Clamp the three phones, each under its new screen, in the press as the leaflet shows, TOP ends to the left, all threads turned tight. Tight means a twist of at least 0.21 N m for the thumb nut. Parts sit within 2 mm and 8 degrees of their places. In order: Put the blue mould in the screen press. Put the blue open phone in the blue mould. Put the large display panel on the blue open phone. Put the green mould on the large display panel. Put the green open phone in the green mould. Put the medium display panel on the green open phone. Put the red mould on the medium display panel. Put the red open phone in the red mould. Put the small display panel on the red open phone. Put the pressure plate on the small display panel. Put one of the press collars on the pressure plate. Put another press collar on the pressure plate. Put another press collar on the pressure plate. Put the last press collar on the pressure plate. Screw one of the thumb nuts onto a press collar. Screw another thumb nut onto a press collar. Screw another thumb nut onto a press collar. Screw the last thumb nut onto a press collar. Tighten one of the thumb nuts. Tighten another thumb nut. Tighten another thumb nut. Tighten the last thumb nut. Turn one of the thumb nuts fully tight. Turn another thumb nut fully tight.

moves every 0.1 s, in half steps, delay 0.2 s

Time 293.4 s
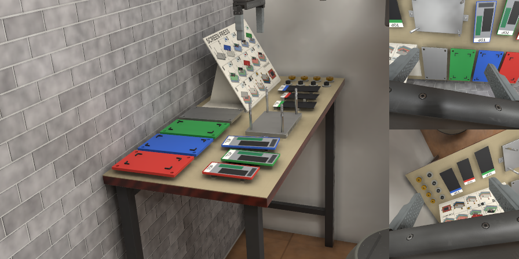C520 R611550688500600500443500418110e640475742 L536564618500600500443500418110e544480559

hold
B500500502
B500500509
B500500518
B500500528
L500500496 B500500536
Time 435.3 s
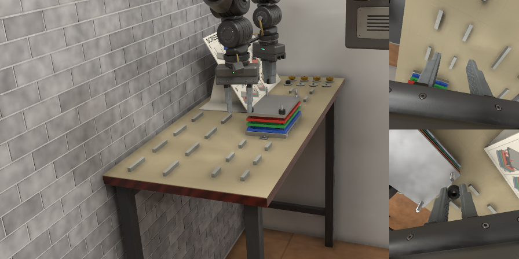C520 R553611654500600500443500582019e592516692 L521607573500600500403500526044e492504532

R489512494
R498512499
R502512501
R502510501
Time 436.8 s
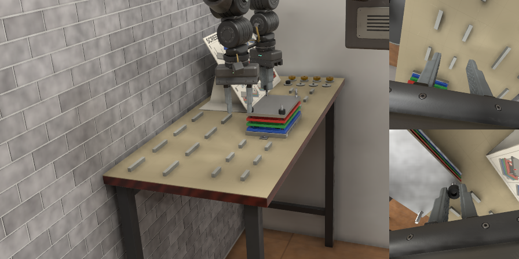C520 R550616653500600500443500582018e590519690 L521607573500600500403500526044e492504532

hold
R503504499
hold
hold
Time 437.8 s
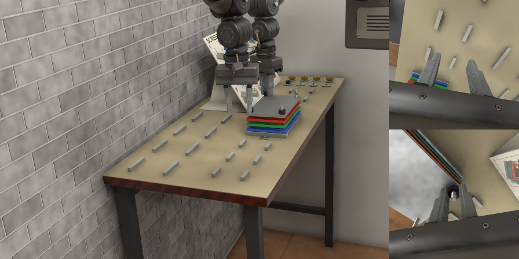C520 R550621653500600500443500582022e590523690 L521607573500600500403500526044e492504532

hold
hold
hold
R500474500e497478501
R501450503500500500503e502458505
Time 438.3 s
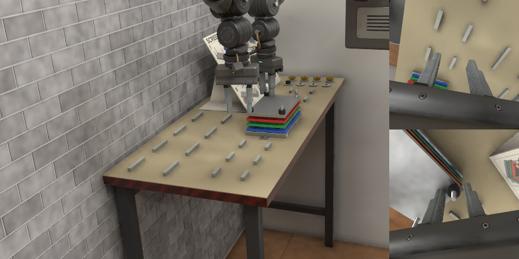C520 R551621653500600500443500582032e590523690 L521607573500600500403500526044e492504532

R507438522
R518444543
R530468581
R541492612
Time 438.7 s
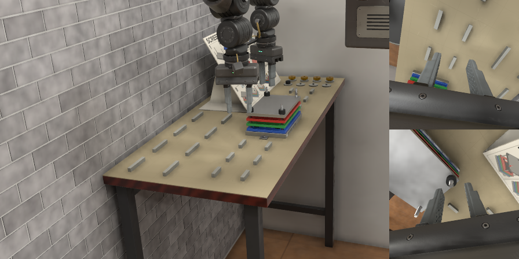C520 R551611655500600500443500582035e591516691 L521607573500600500403500526044e492504532

R547506631
R547506631
R546504628
R547504626e575492542
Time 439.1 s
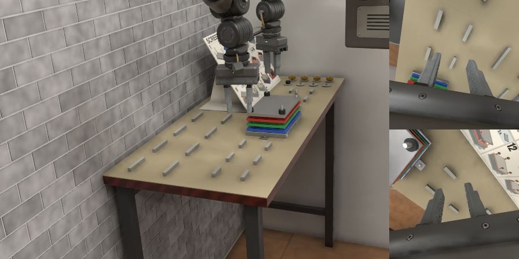C520 R560609678500600500443500582035e605513703 L521607573500600500403500526044e492504532

R545506625e565492532
R545510625
R545520621
R541532614
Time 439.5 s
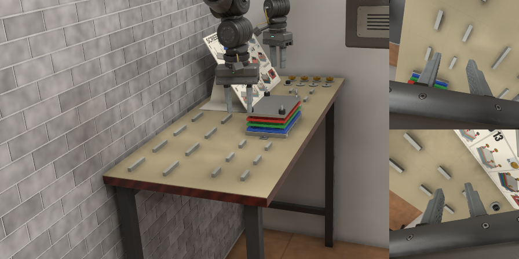C520 R569610705500600500443500582035e621512712 L521607573500600500403500526044e492504532

R537544605
R535554597
R531562587
R529566578
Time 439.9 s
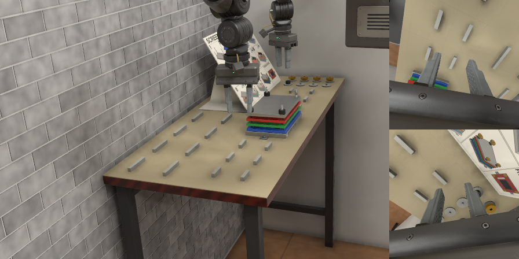C520 R578617728500600499443500582035e629516716 L521607573500600500403500526044e492504532

R523560564e489556492
R516546547
R509526525
hold
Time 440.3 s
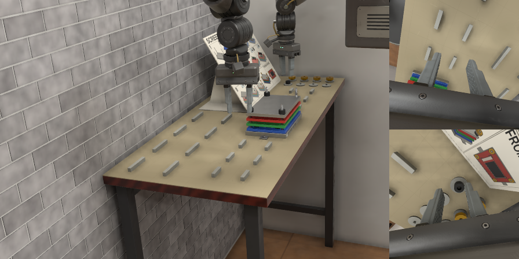C520 R583630744500600499443500582035e627526715 L521607573500600500403500526044e492504532

hold
hold
hold
hold
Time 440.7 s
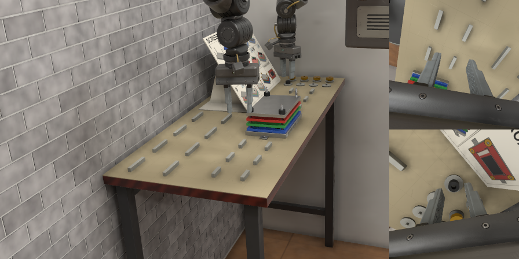C520 R584632746500600500443500582035e626529714 L521607573500600500403500526044e492504532

hold
R498500499
hold
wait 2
R500508500
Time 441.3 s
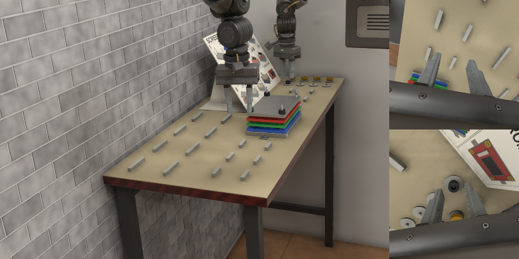C520 R584632746500600500443500582035e626529714 L521607573500600500403500526044e492504532

R501516498
R501520498
R500518500
R500518500
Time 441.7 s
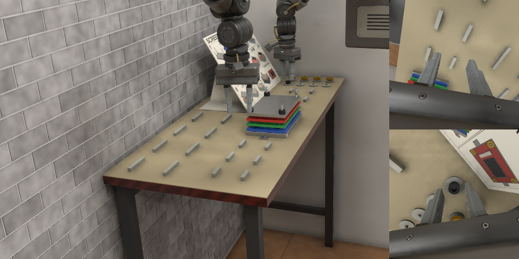C520 R584634745500600500443500582035e626531714 L521607573500600500403500526044e492504532

R501518498
hold
R500504500
hold
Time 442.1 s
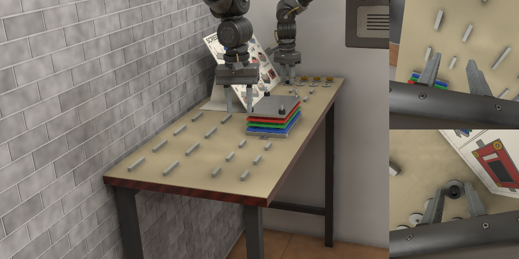C520 R584638745500600500443500582035e625533713 L521607573500600500403500526044e492504532

R500500500500500500481
hold
hold
hold
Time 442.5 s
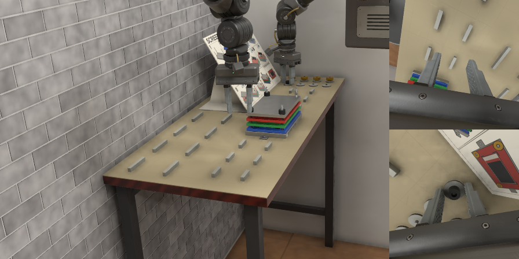C520 R584638746500600500443500582031e624534713 L521607573500600500403500526044e492504532

hold
hold
R500500500500500500496
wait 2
R501476498
R500452491
R498426470
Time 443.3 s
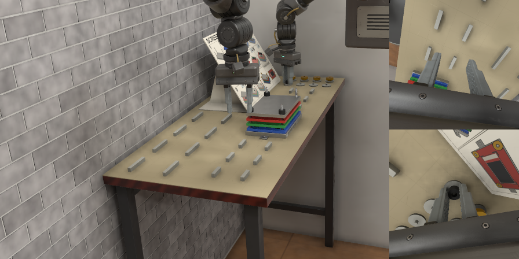C520 R584638745500600500443500582019e624534713 L521607573500600500403500526044e492504532

R496412444
R493400424
R494404413
R492420399
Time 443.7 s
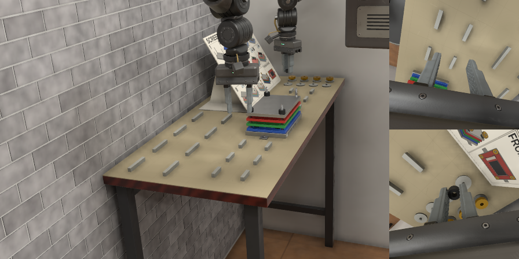C520 R583622738499600501443499582019e631523716 L521607573500600500403500526044e492504532

R491440384
R489464375
R487482369
R488496367
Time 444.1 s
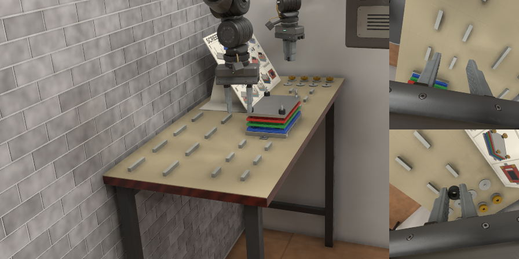C520 R581607716499600501443499582019e637512718 L521607573500600500403500526044e492504532

R489502366e444502482
R489506366e432502475
R488506365
R488504365
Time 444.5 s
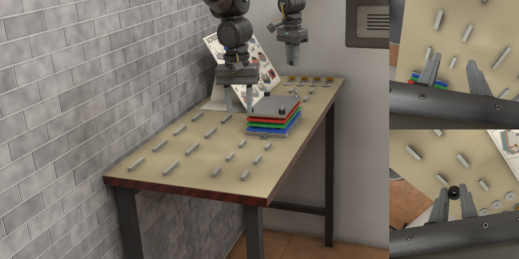C520 R579606689500600501443499582019e629512716 L521607573500600500403500526044e492504532

R488504367e402492446
R492508374e398488435
R491510384
R494514409
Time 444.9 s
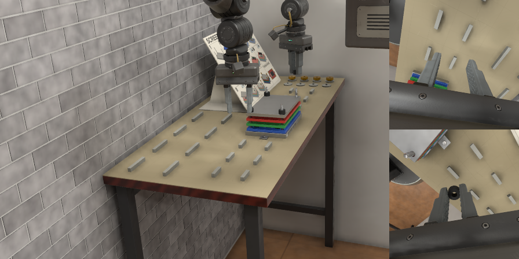C520 R577607661500600500443500582019e611512707 L521607573500600500403500526044e492504532

R495516436
R498512470
R501506489
hold
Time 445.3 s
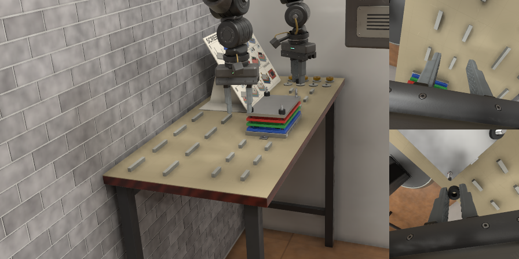C520 R575610644500600500443500582019e595514695 L521607573500600500403500526044e492504532

hold
hold
R488504493
R479508489
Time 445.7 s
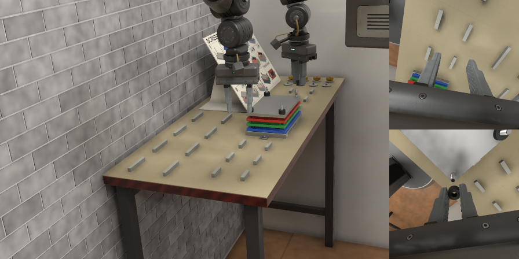C520 R576611643500600500443500582019e594515694 L521607573500600500403500526044e492504532

R483512489
R494512495
R500512500
R502512501
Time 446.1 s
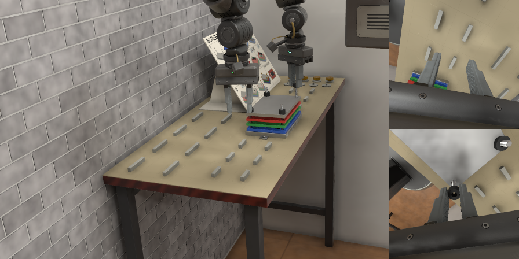C520 R572613642500600500443500582019e592516692 L521607573500600500403500526044e492504532

hold
hold
hold
R500516500
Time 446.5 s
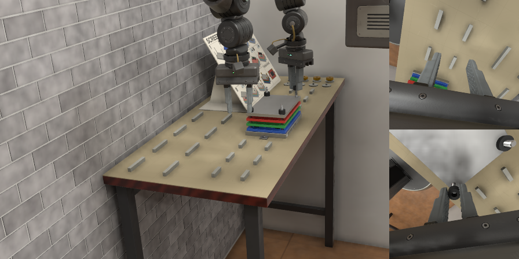C520 R573614642500600500443500582019e592519692 L521607573500600500403500526044e492504532

R500530500
R502534501
R500524500
R500512500
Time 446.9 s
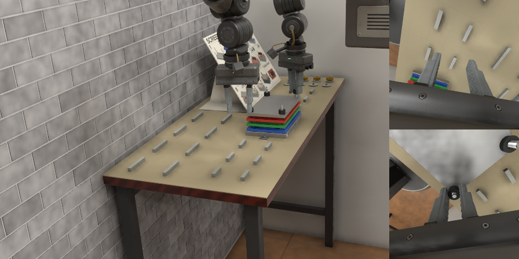C520 R573618642500600500443500582019e592521692 L521607573500600500403500526044e492504532

R501504498
hold
hold
hold
R500500500500500500513
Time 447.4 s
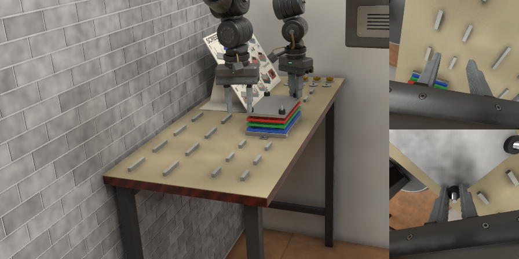C520 R573621642500600500443500582019e592524692 L521607573500600500403500526044e492504532

hold
hold
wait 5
R500474500
R503448504
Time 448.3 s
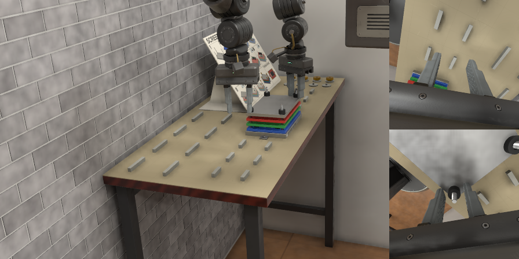C520 R573621642500600500443500582032e592524692 L521607573500600500403500526044e492504532

R510436519500498500500e516440517 Le500498500
R523444542500496500507
R540466578500492500500
R556490608500488500500
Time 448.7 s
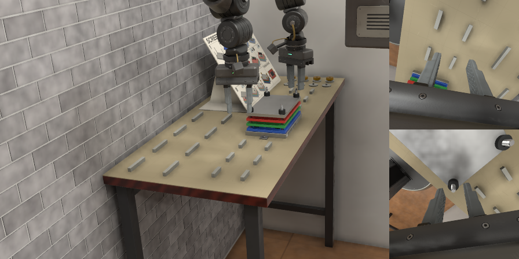C520 R573612643500600500443500582032e593517693 L521607573500600500403500526044e492504532

R565504625500488500500
R567506626500488500500
R566504620501488498500e631494560
R565504622501486498500e630492546
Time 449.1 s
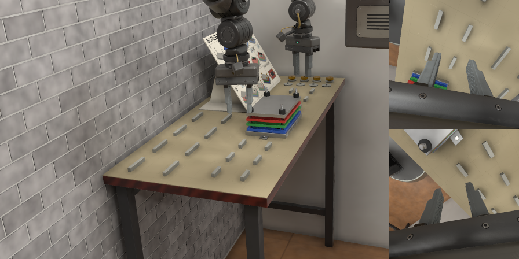C520 R583608663499600500437500578039e613512709 L521607573500600500403500526044e492504532

R563504621500486500500e631496535
R565504622500488500505e623498524
R564508619500488500500
R560512618500488500500
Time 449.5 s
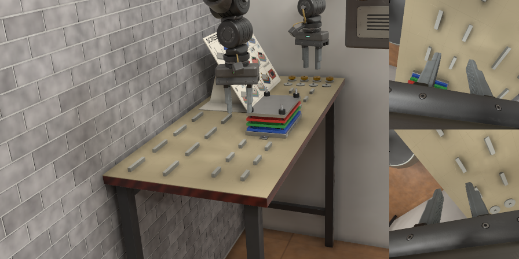C520 R597609688500600500430500571039e641511719 L521607573500600500403500526044e492504532

R560524613503486499500
R557532607503486499500
R551544597502488501500
R547554590500490500500e530536498
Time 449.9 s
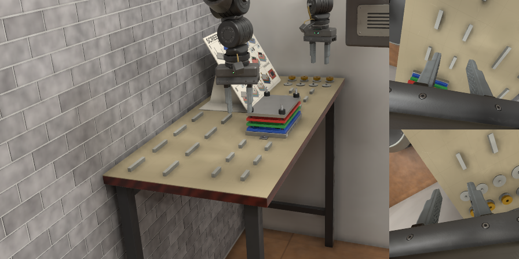C520 R610612713500600499424500565044e662513721 L521607573500600500403500526044e492504532

R544562584500490500500
R539562577502490501500
R532554564503490499500
R526544550503492499500
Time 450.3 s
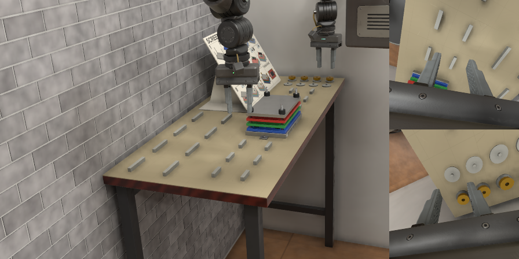C520 R620623732500600499419501559044e669520721 L521607573500600500403500526044e492504532

R515524528
hold
hold
hold
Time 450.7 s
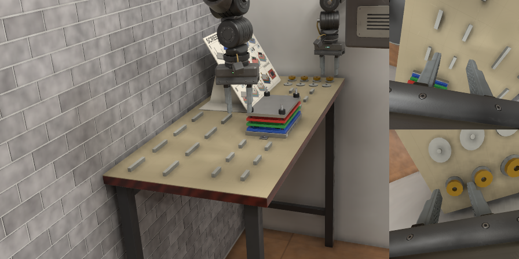C520 R626632743500600500416500555044e668524721 L521607573500600500403500526044e492504532

hold
R501508503
R503514504
R502518501
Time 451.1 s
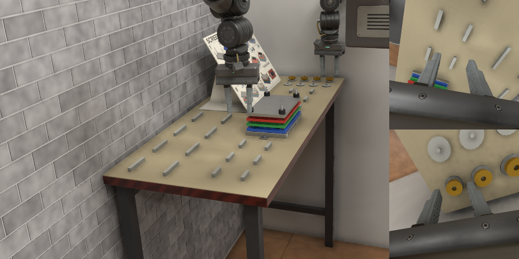C520 R626632743500600500416500555044e668524721 L521607573500600500403500526044e492504532

R501518498
R500520500
R500518500
R500510500
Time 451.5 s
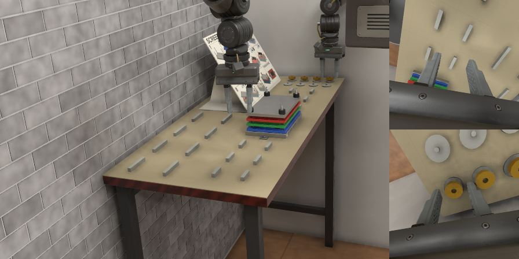C520 R626636744500600500416500554044e667526721 L521607573500600500403500526044e492504532

hold
hold
R501500498499500502482
hold
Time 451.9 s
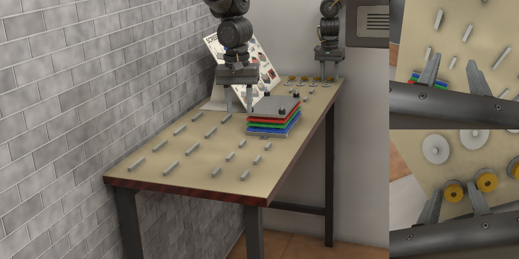C520 R626638744500600500416500555044e666527720 L521607573500600500403500526044e492504532

hold
hold
hold
hold
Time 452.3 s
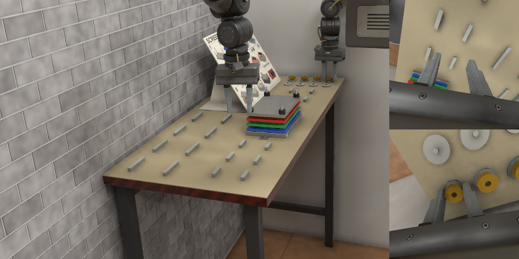C520 R626638744499600500416499555029e667527720 L521607573500600500403500526044e492504532

R500500500501500498494
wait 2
R499476497
R494450490
R479426462
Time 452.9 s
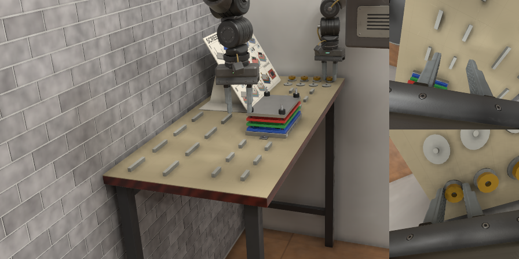C520 R626638744500600500416500555029e666527720 L521607573500600500403500526044e492504532

R466416432
R456410411498500499500
R452412402e493456501
R447424395e470460502
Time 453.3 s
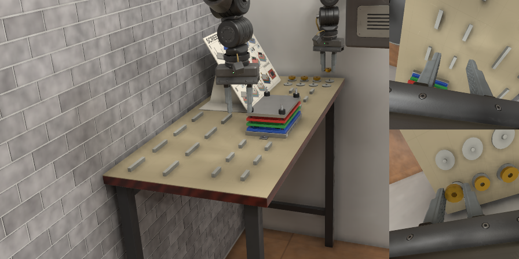C520 R623625737500600501416499555029e670521721 L521607573500600500403500526044e492504532

R443436389
R439456380
R438474377
R437490374e393492493
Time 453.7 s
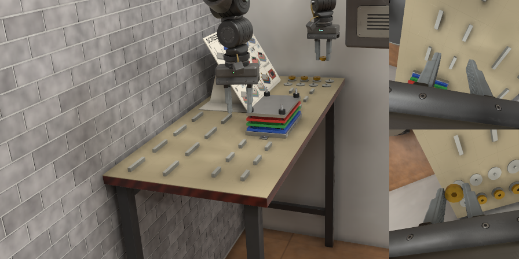C520 R612609715500600500416500555029e666513721 L521607573500600500403500526044e492504532

R435498373e375496484
R435502373e366502475
R435502373e361502463
R437504374e361502452
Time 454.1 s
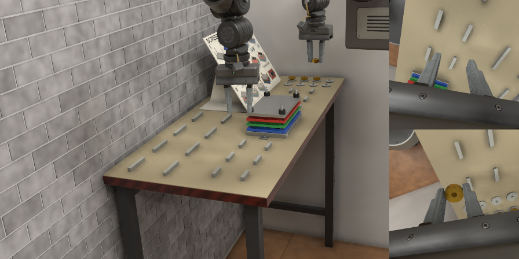C520 R599606690500600500416500555029e645511720 L521607573500600500403500526044e492504532

R437502374
R437502374
R437502374e368496408
R436502376e376484396
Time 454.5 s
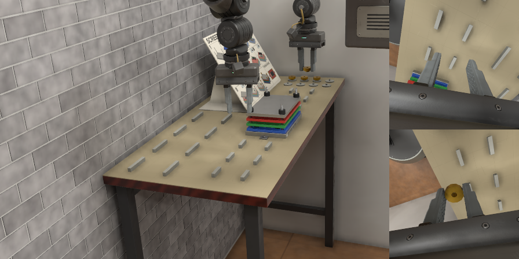C520 R586606664500600500416500555029e615512710 L521607573500600500403500526044e492504532

R435502375e389488392
R437502374e405504389
R439502375e416508388
R444506387
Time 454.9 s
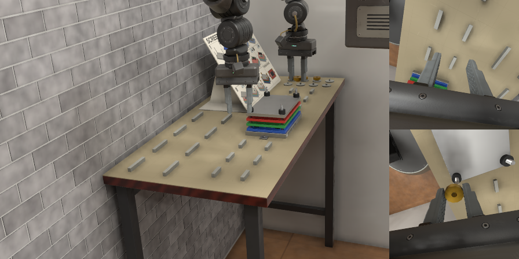C520 R572607638500600500416500555029e589511689 L521607573500600500403500526044e492504532

R451512404
R462514426
R473514448
R487510473
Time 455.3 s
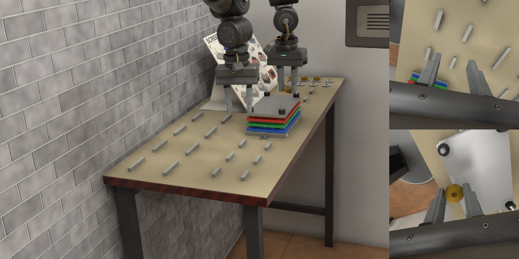C520 R561609614501600500416501555029e575513667 L521607573500600500403500526044e492504532

R496504491
hold
hold
hold
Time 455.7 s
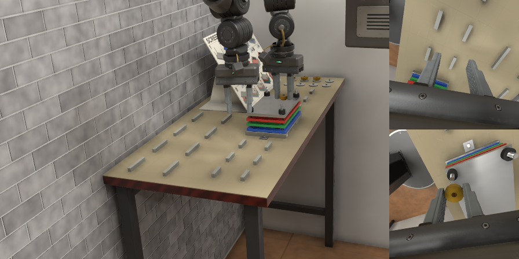C520 R557611607500600500416500555029e571516660 L521607573500600500403500526044e492504532

R497500494
R490502488
R490504484
R490506485
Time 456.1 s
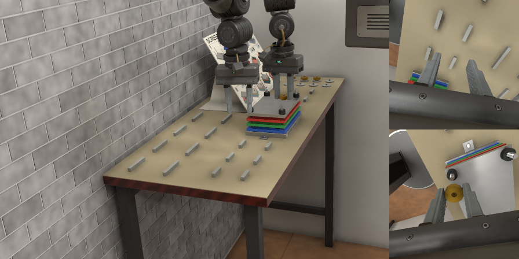C520 R557611606500600500416500555029e571516659 L521607573500600500403500526044e492504532

R494508490
R497510496
R502512501
R502510501
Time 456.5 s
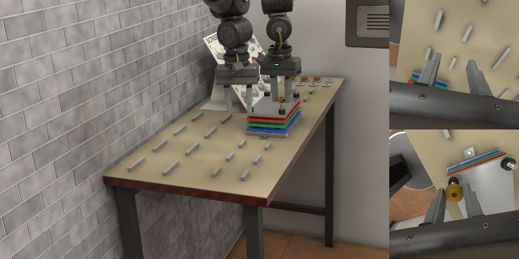C520 R555612603500600500416500555029e570517656 L521607573500600500403500526044e492504532

R500506500
hold
hold
R502500501
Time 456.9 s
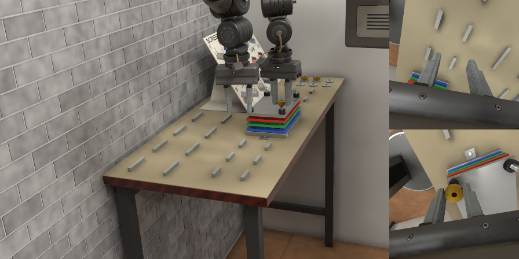C520 R555614603500600500416500555029e570518656 L521607573500600500403500526044e492504532

hold
R500504500
R500510500
R502514501
R502512501
hold
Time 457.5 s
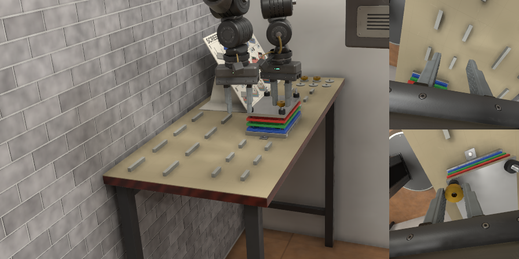C520 R555615603500600500416500555029e570519656 L521607573500600500403500526044e492504532

R501502503
hold
hold
R500500500
hold
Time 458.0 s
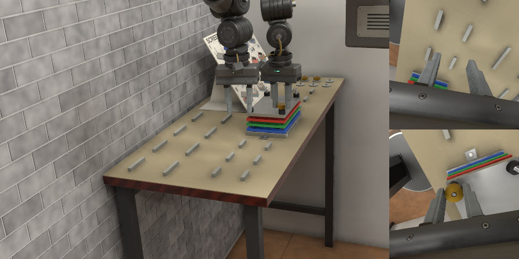C520 R555617603500600500416500555029e570520656 L521607573500600500403500526044e492504532

hold
hold
R500500500500500500513
hold
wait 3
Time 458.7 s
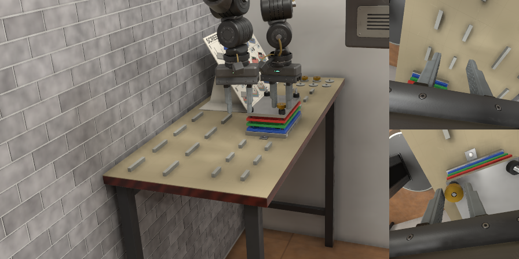C520 R555617603500600500416500555041e570520655 L521607573500600500403500526044e492504532

hold
R502476501
R504456509500500500503
R518456543
R534472581
